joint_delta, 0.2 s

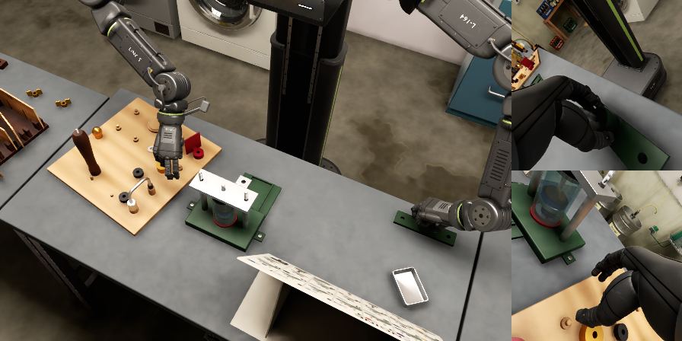R joints 52 48 -96 113 14 -53 71, 438 -126 72, 0 0 -100, 94 34 0, 50, tips 13 8 104, 20 70 105, 5 70 105, -8 34 56, -18 33 50. L joints 60 74 -117 66 143 -64 -148, 282 488 30, 0 0 -100, 35 94 0, 30, tips 13 -18 104, 20 -60 105, 5 -61 105, -8 -34 53, -18 -33 48. Torso joints 805. Base. Camera 964 340 985, -53 -25 -81, -45 89 2

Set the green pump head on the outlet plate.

R500501500500499501500501t500500500i500500500m500501500r500500500l500500500 L539532504563456500553485t502481495i499511498m501511497r500500499l501499498 B500500500
